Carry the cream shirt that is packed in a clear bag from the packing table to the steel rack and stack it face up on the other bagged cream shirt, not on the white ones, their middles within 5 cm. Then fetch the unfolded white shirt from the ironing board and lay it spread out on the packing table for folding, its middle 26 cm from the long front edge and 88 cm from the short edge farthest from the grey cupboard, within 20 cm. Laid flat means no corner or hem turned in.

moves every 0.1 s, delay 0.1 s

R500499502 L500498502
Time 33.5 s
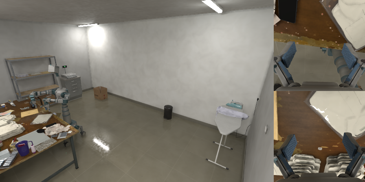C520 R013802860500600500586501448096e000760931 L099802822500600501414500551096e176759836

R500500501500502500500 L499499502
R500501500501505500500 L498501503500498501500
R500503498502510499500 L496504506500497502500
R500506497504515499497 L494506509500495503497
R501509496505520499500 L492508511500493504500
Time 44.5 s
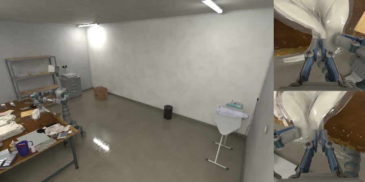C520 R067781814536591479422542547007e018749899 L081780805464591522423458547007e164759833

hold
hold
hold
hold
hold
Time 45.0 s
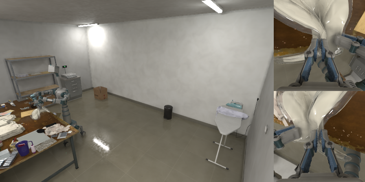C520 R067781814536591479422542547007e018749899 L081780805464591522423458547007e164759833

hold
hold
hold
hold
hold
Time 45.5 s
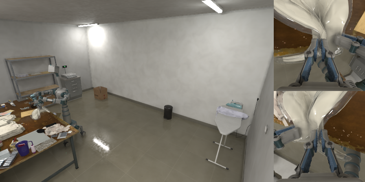C520 R067781814536591479422542547007e018749899 L081780805464591522423458547007e164759833

hold
hold
hold
hold
hold
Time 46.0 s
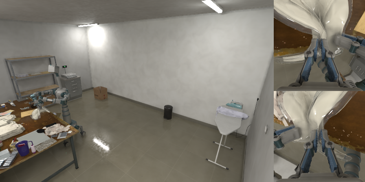C520 R067781814536591479422542547007e018749899 L081780805464591522423458547007e164759833

hold
hold
hold
hold
hold
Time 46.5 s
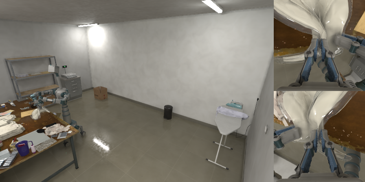C520 R067781814536591479422542547007e018749899 L081780805464591522423458547007e164759833

hold
hold
hold
hold
hold
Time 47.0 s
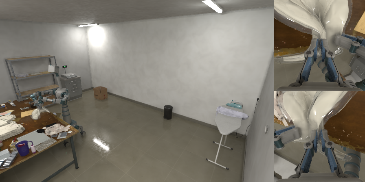C520 R067781814536591479422542547007e018749899 L081780805464591522423458547007e164759833

hold
hold
hold
hold
hold
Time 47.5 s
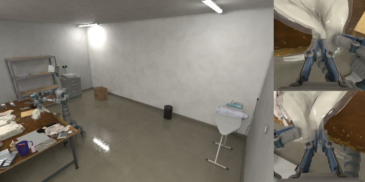C520 R067781814536591479422542547007e018749899 L081780805464591522423458547007e164759833

R501496502 L500496503
R501492502e506495499 L500492503e497496500
R500487503499500500500e505489500 L500487502e496493500
R500482503e506485500 L499482503e494490500
R500479503e508483499 L499480503e494488500
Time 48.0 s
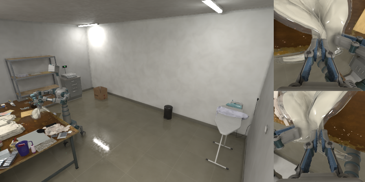C520 R067777814536591479422542547007e019746900 L081777805464591522423458547007e164757833

R500475502e509480499 L499475502e494484501
R500473502e510479499 L499473503e493482501
R500472502e510477499 L499472503e494480501
R500474502e509478499 L499474502e495480501
R500475502e508479499 L499475502e495480501
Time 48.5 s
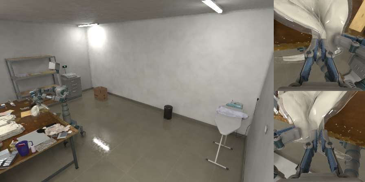C520 R067764814536591479422542547007e021734900 L081763805464591522423458547007e162747834

R500476502e507480499 L499476502e495481501
R499477502e507480499 L499477502e496481501
R499477502e507480499 L499477502e496481500
R500476502e507480498 L500477502e496481500
R500476502e507480498 L500476503e496480500
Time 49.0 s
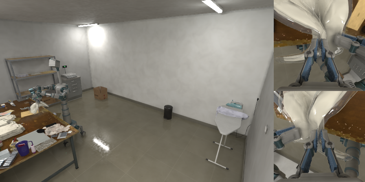C520 R067752814536591479422542547007e023722901 L081751805464591522423458547007e160736834

R500476502e507480498 L499476503e496480500
R500476503e506480498 L499476502e496480500
R500477503e506480498 L499477502e496480500
R500479503e506481498 L499478503e497481500
R500480502e506483498 L500480503e497483500
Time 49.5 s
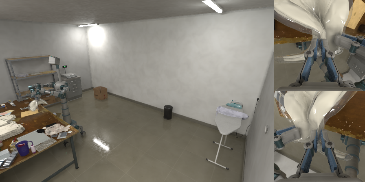C520 R067740814536591479422542547007e023710901 L081739805464591522423458547007e160724835

R500478502e506482498 L500478502e496482500
R500477503e506481498 L499477502e496481500
R500479503e506482498 L499479503e495482500
R500480503e506484498 L499480503e496484500
R500481503e506485498 L499481502e496485499
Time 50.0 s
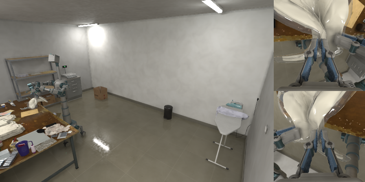C520 R067729814536591479422542547007e024699901 L081729805464591522423458547007e159714835

R500483503e506486498 L499483502e496486500
R500484502e506487497 L500484503e496487500
R500481502e505485497 L500481503e496485500
R500481503e504483498 L499480503e496483500
R500484503e503485498 L499484503e497485500
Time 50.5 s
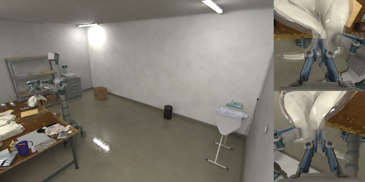C520 R067720814536591479422542547007e024690901 L081720805464591522423458547007e159706835

R500490503e504492498 L499490503
R499494503
hold
hold
hold
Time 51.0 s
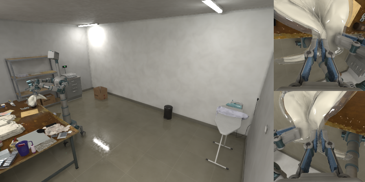C520 R067717814536591479422542547007e023685901 L081717805464591522423458547007e159702835

R501497503
hold
B499499499
B497496496
L499497503 B493491490
